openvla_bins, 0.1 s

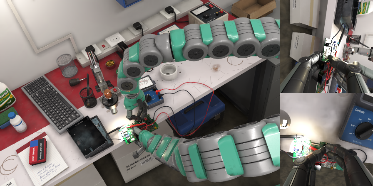R -4 97 1302, 17 64 75, 72 -59 35, 0, tips 0 -9 145, 12 8 147, -12 8 147. L -16 174 1276, -45 -8 89, -48 -82 -31, 0, tips 0 10 144, 12 -4 147, -12 -4 146. Camera 1069, -16 -64 -75

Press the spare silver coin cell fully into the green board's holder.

128 129 129 128 128 128 0 128 128 128 128 128 128 128 128 128 128 128 128 128 128 128 0 128 128 128 128 128 128 128 128 128
